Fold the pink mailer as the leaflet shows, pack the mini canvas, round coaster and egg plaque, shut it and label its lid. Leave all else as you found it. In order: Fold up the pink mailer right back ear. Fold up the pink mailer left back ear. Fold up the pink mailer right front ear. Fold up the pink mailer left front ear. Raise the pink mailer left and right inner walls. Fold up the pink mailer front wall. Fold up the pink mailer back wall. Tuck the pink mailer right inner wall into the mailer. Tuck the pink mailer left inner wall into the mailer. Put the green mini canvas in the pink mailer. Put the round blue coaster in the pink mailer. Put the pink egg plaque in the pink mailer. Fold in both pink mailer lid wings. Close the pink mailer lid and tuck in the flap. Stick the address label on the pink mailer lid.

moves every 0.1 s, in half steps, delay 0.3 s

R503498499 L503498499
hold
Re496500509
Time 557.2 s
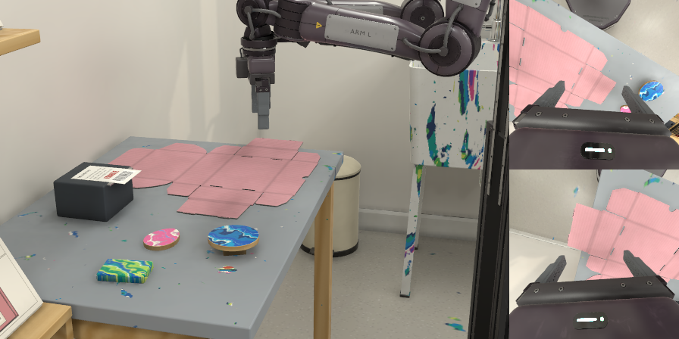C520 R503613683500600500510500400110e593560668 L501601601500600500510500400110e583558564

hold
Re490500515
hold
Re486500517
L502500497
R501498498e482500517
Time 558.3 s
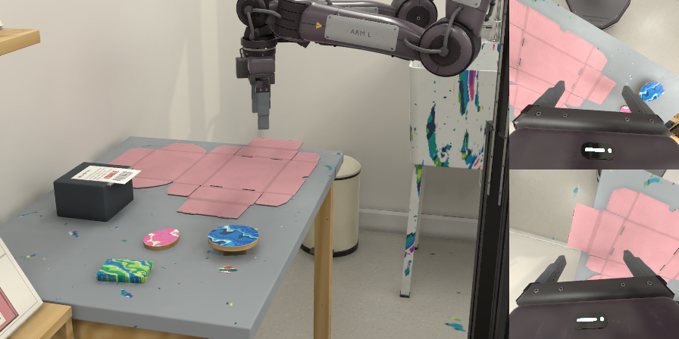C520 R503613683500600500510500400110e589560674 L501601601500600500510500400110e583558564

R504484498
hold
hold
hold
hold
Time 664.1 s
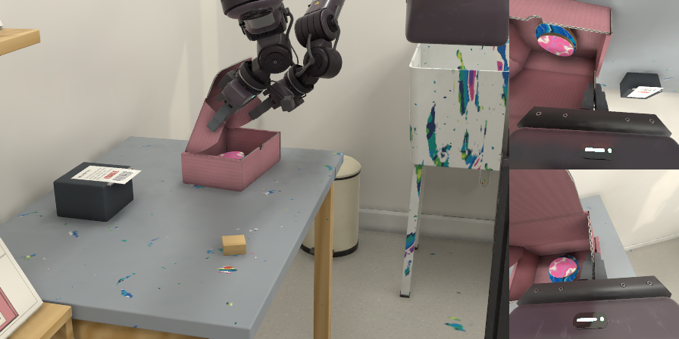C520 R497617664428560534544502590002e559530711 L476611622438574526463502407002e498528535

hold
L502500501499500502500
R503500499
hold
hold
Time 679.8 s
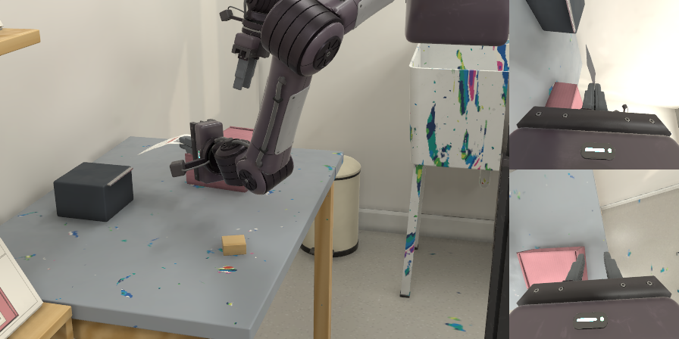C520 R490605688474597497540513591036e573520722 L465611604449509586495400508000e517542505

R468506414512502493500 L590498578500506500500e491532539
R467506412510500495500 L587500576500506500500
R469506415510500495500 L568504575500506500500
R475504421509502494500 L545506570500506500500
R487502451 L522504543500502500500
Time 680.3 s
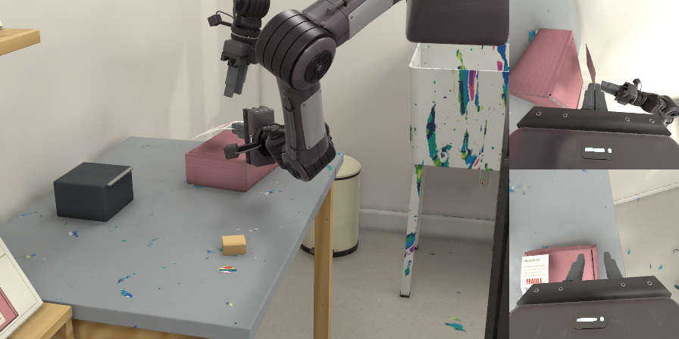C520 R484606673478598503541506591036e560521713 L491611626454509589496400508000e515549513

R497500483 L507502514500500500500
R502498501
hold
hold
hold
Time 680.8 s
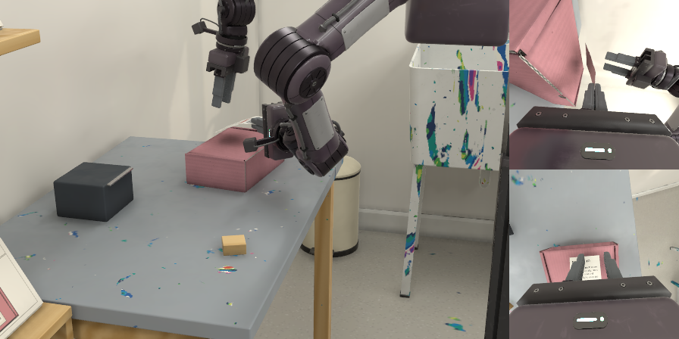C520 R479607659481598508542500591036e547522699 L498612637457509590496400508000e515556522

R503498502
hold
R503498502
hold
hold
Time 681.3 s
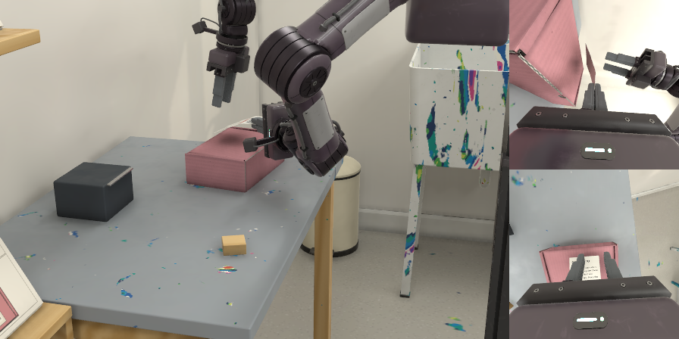C520 R479607659481598508542501591036e547522699 L499612637457509590496400508000e515556522

hold
R503514485499500494500 L500514500502500501500
R505530470495500485500 L499528502
R505544463493500481500 L499534502e505518522
R504548464492500483500 L501532498e503516521
R504550479491500485500 L506528499
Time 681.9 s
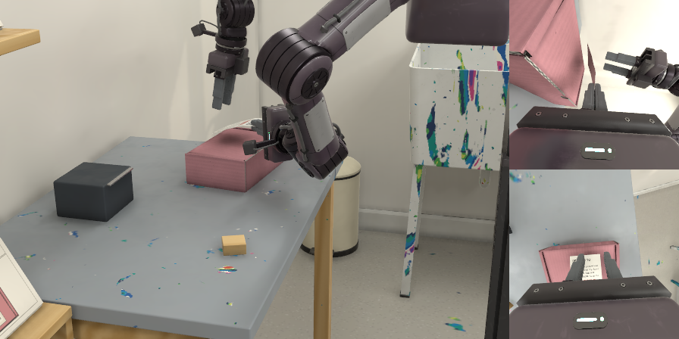C520 R480609657485599507542500591036e547522698 L498614638457508590497400507000e515557523

R504548493494500487500 L506520499
R504538501497500493500
R503524502 L503502502
R503512502
R502506501 L504496501
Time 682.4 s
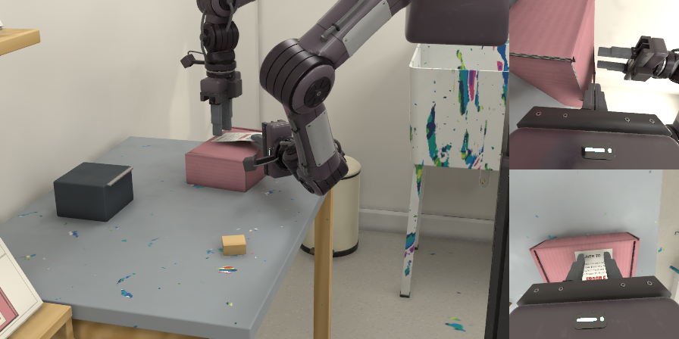C520 R480623651500600501542499591036e541529686 L498622637457508590497400507000e517561527

R502508501 L503488499
L504480501500500500526
L506484499
L508492498502502501500
hold
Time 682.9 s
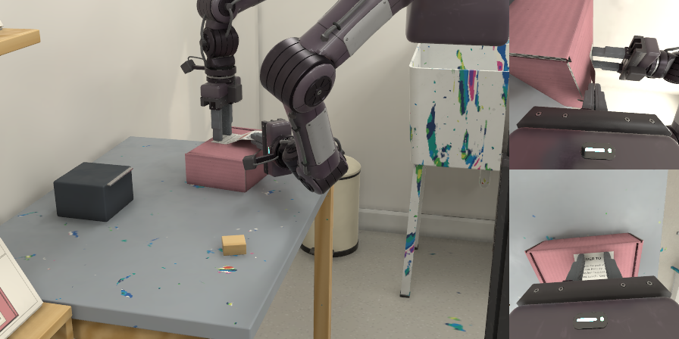C520 R480625652500600500542500591036e541531685 L498621638457508590497400507000e516561527

L500498500
hold
L499500497
L511500476
R503504502 L524498449
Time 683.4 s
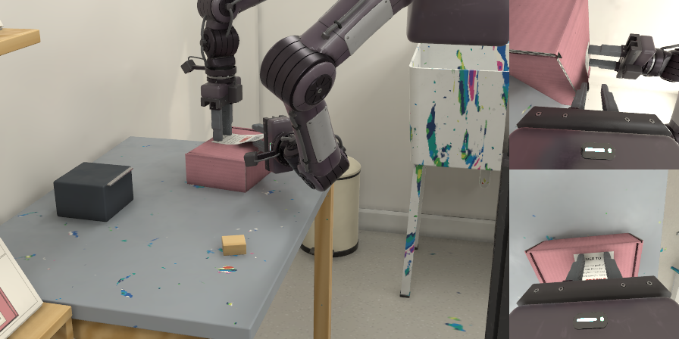C520 R480625651499600500541500591036e541531684 L499619637457507590497400507026e516560526

R507494500 L535490432
R515482495 L541480426e528480432
R533484486 L549468432e539478423
R547498483500500500500 L554460440e534472434
R535514490 L553454444e527466444
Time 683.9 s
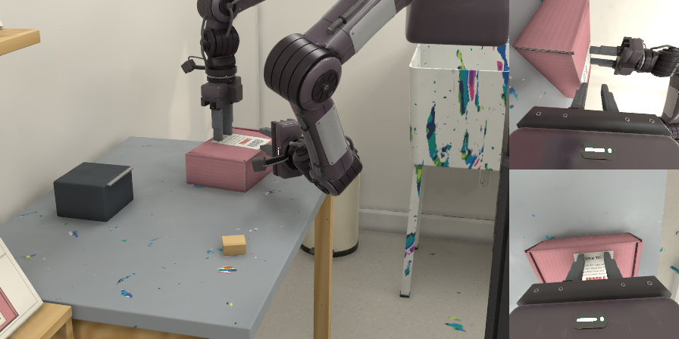C520 R480625651500600501542500591036e541531685 L503618628457508590497400507026e518558518

R511520498 L546456451e531468446
R502514501 L529474471e526482464
R502504501
R504494501
R509482497 L501500503
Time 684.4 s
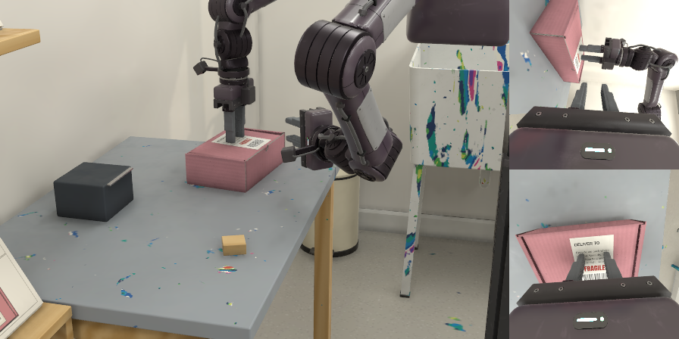C520 R487625648499600501542500591036e543532689 L517607610457508590497400507026e527550500

R529484488e502484511
R545498482e503480514
R534512489e501492506
R512520496
R502514501
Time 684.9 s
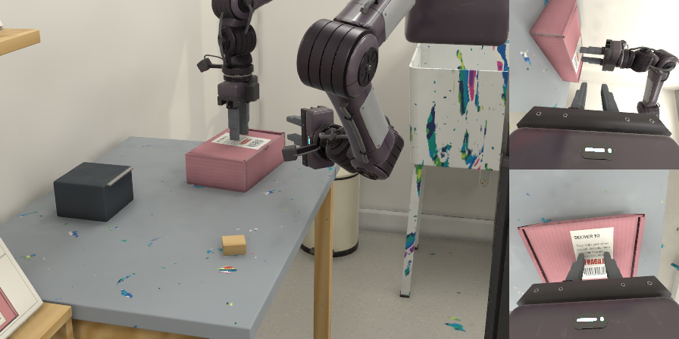C520 R491623646500600501542500591036e544530691 L517607610457508590497400507026e529549498

R502504501
R504492501
R509482497
R527486489
R544500484
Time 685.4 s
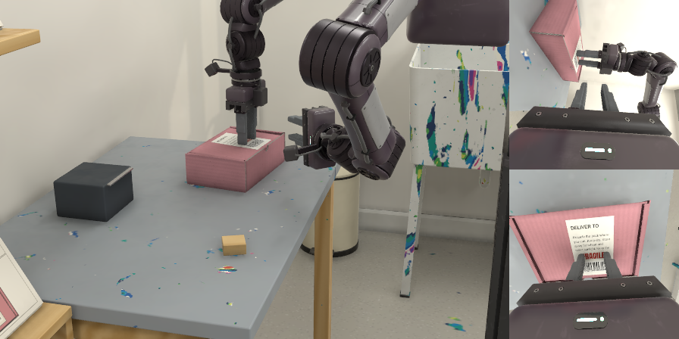C520 R494625645500600501542500591036e544529692 L517607610457508590497400507026e529549498

R535514490
R514518497
R503514499
R500502500
R499480502e497482501
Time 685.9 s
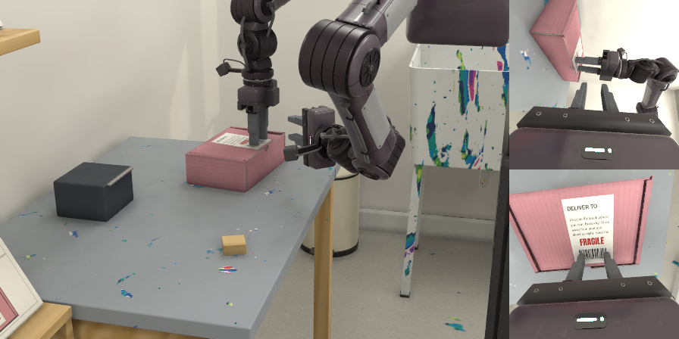C520 R500625642500600501542500591036e545530694 L517607609457507590497400507026e529549498

R498450503e493456503
R500426519503500507500e503430521
R504418541506500513500e516424537
R509426566508500517500e535440552
R515444584508500517500e547460560
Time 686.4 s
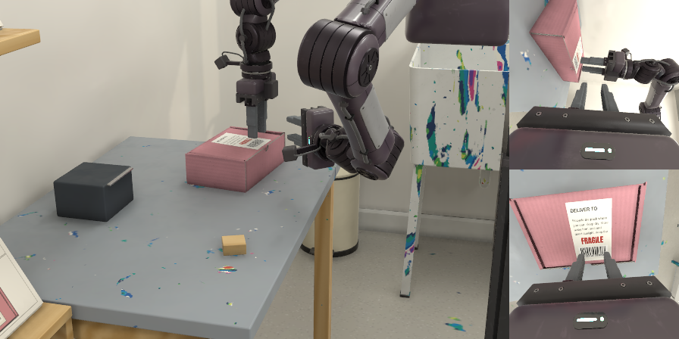C520 R499619643499600501542500591036e545526694 L517607610457508590497400507026e529549498

R519462596507500512500
R518474593504500508500
R513486556
hold
R501500498500500500500
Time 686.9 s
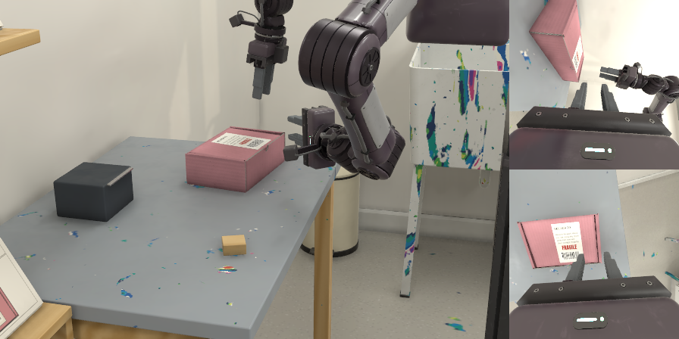C520 R502603664485599507542499591036e556511710 L517607610457508590497400507026e529549498

hold
hold
hold
hold
R503498499 L506500502
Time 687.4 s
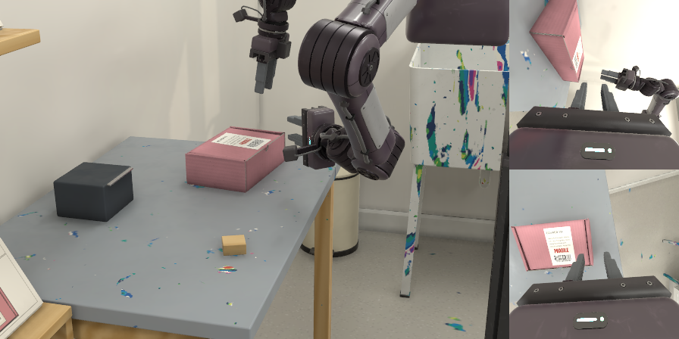C520 R503602668484598508542500591036e561510714 L517607609457508590497400507026e529549498

hold
hold
hold
hold
hold
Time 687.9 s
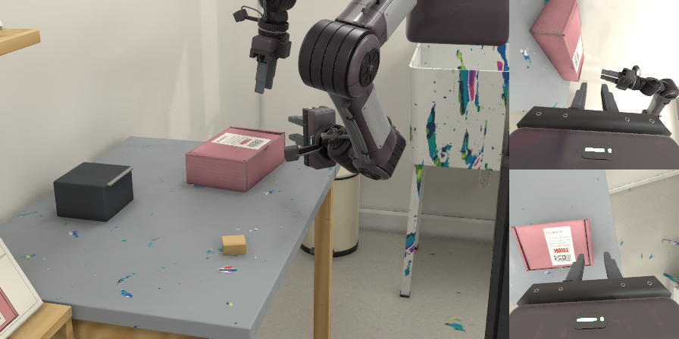C520 R503602668484598508542500591036e561510714 L518607610457508590497400507026e529549498

hold
hold
hold
hold
hold
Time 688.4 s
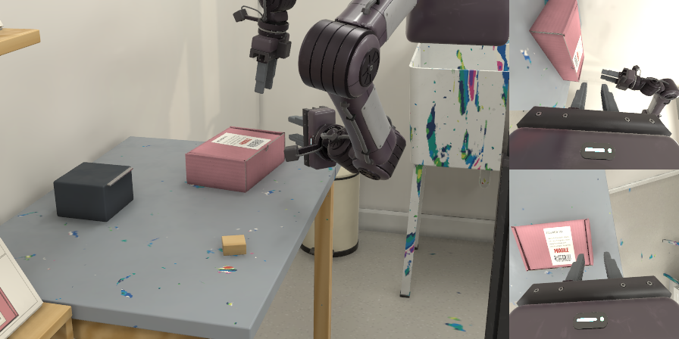C520 R503602668484598508542500591036e561510714 L518607610457508590497400507026e529549498

hold
hold
hold
hold
hold
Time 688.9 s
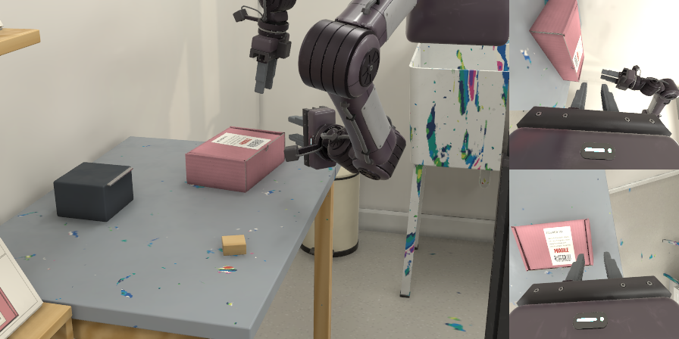C520 R503602668484598508542500591036e561510714 L518607610457508590497400507026e529549498

done
